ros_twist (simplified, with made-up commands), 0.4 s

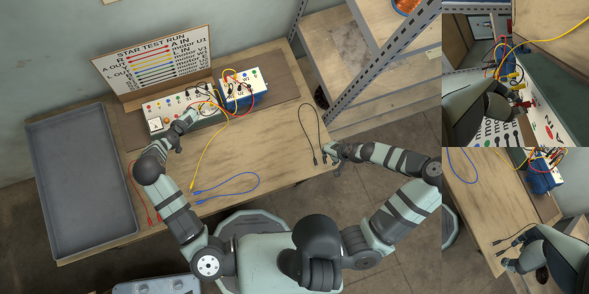R 382 -257 971, -29 -16 -94, 80 49 -33, 17, tips 12 19 104, 13 60 105, 6 36 62, -8 34 55. L 620 275 944, 68 19 -71, -37 92 -10, 1, tips 10 -29 104, 13 -48 106, 5 -38 52, -8 -36 47. Base. Camera 142 170 2268, 24 -1 -97, -6 -100 0

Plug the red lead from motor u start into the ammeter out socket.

right_twist: {linear: {x: 0.000, y: -0.001, z: 0.000}, angular: {x: 0.00, y: 0.00, z: 0.00}}
right_gripper: {position: 0.016}
right_thumb: {thumb_x: 0.000, thumb_y: 0.000, thumb_z: 0.000}
right_index: {index_x: 0.000, index_y: 0.000, index_z: 0.000}
right_middle: {middle_x: 0.000, middle_y: 0.000, middle_z: 0.000}
right_ring: {ring_x: 0.000, ring_y: 0.000, ring_z: 0.000}
left_twist: {linear: {x: 0.009, y: 0.002, z: -0.004}, angular: {x: 0.00, y: 0.00, z: 0.00}}
left_gripper: {position: 0.000}
left_thumb: {thumb_x: 0.000, thumb_y: 0.000, thumb_z: 0.000}
left_index: {index_x: 0.000, index_y: 0.000, index_z: 0.000}
left_middle: {middle_x: 0.000, middle_y: 0.000, middle_z: 0.000}
left_ring: {ring_x: 0.000, ring_y: 0.000, ring_z: 0.000}
cmd_vel: {linear: {x: 0.000, y: 0.000}, angular: {z: 0.000}}
